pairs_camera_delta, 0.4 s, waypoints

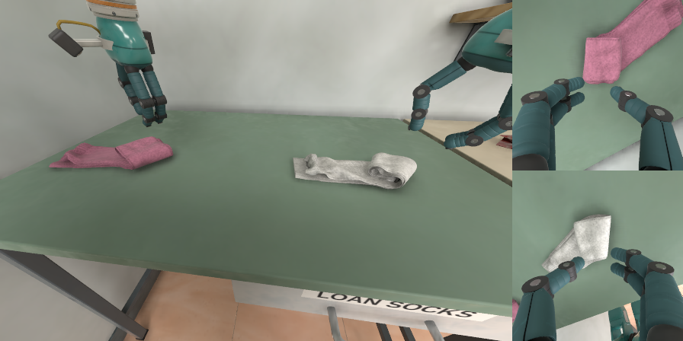R 292 -66 276, -14 71 69, 68 57 -45, 35, tips 0 -26 146, 12 25 146, -12 25 146. L -226 -119 349, -15 72 67, -76 -52 39, 34, tips 0 26 145, 12 -26 146, -12 -25 146. Base. Head 9 36. Camera 359, 0 -81 -58

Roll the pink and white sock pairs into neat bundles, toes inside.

R: position x=+0 y=+64 z=+56 rotation rx=-0.2 ry=+4.2 rz=+2.6 thumb thumb_x=+0 thumb_y=+0 thumb_z=+0 index index_x=+0 index_y=+0 index_z=+0 middle middle_x=+0 middle_y=+1 middle_z=+0 | L: position x=-12 y=+78 z=+36 rotation rx=-0.1 ry=+4.7 rz=+3.5 thumb thumb_x=+0 thumb_y=+0 thumb_z=+0 index index_x=+0 index_y=+0 index_z=+0 middle middle_x=+0 middle_y=+0 middle_z=+0 | base forward=+0 left=+0 turn_left=+0.0
